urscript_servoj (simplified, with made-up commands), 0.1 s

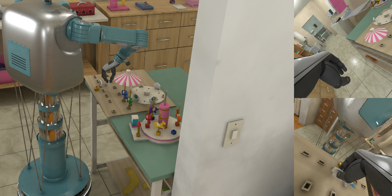R joints 84 36 -117 93 122 -56 -100, 343 -147 82, 1 0 -100, -74 67 -1, 1, tips 16 38 124, 21 54 125, 4 53 125. L joints 54 56 -51 100 70 -58 -1, 527 271 220, 4 0 -100, -81 58 -3, 18, tips 15 -30 124, 21 -63 125, 4 -63 125. Torso joints 390. Base. Camera -1093 -1451 1084, 71 50 -50, 61 -79 7
right: servoj([1.4640, 0.6317, -2.0462, 1.6276, 2.1320, -0.9816, -1.7505])
right: rq_move(253)
right: set_thumb([0.016, 0.038, 0.124])
right: set_index([0.021, 0.054, 0.125])
right: set_middle([0.004, 0.053, 0.125])
left: servoj([0.9480, 0.9854, -0.8912, 1.7397, 1.2183, -1.0188, -0.0228])
left: rq_move(208)
left: set_thumb([0.015, -0.030, 0.124])
left: set_index([0.021, -0.063, 0.125])
left: set_middle([0.004, -0.063, 0.125])
set_torso([0.390])
set_base([0.000, 0.000, 0.0000])

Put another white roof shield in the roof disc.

right: servoj([1.4802, 0.7588, -2.0109, 1.5673, 2.2187, -0.8991, -1.6257])
right: rq_move(255)
right: set_thumb([0.017, 0.052, 0.119])
right: set_index([0.020, 0.045, 0.121])
right: set_middle([0.004, 0.047, 0.123])
left: servoj([0.9488, 0.9856, -0.8909, 1.7395, 1.2190, -1.0199, -0.0231])
left: rq_move(206)
set_base([0.000, 0.000, -0.0001])
